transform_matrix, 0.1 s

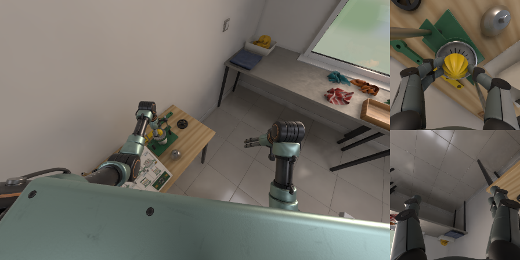R 436 -284 313, 27 -11 -96, 1 99 -11, 126, tips 0 -75 146, 12 74 147, -12 74 147. L 543 306 150, 0 0 -100, -98 -22 0, 43, tips 0 32 145, 12 -28 147, -12 -28 146. Base. Camera 122 9 892, 53 6 -85, 12 -99 0
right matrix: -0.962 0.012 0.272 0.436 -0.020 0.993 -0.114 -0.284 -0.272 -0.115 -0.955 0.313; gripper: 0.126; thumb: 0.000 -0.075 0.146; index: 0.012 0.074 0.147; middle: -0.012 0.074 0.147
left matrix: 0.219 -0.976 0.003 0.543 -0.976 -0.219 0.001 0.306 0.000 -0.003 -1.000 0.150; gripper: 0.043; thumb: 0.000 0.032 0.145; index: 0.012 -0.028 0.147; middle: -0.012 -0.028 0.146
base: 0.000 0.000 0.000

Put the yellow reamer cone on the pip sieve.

right matrix: -0.962 0.012 0.272 0.437 -0.020 0.993 -0.114 -0.283 -0.271 -0.115 -0.956 0.313
left matrix: 0.219 -0.976 0.002 0.543 -0.976 -0.219 0.000 0.306 0.000 -0.002 -1.000 0.145; gripper: 0.028; thumb: 0.000 0.023 0.144; index: 0.012 -0.023 0.146; middle: -0.012 -0.021 0.145
